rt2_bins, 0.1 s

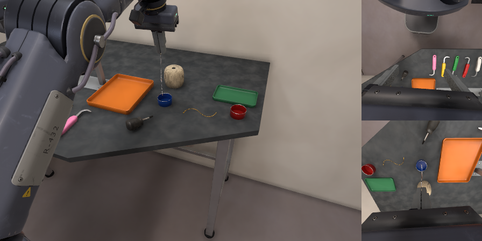R 700 -100 1078, 22 3 -98, -17 99 -1, 0. L 376 29 1157, 0 0 -100, 0 100 0, 110. Camera 154 -429 1357, 67 33 -66, 43 -90 -2

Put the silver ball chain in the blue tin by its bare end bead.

0 129 128 124 128 128 128 247 128 128 128 128 128 128 0
